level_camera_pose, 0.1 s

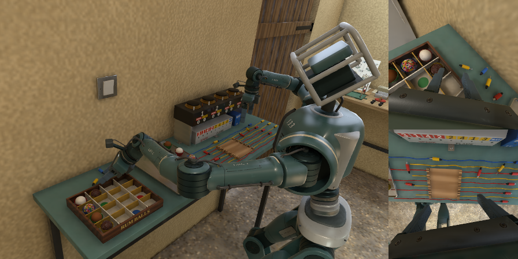R 310 554 1293, 1 100 1, 45 -1 89, 110. L -261 656 866, -67 74 5, 5 -2 100, 43. Base. Camera 731, 4 45 89, 100 -10 0
R578638573501600501545499589110 L435664466433574505505498600043 B500500500

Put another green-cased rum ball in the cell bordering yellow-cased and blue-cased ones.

R577638573 L442664482434574507509498600043
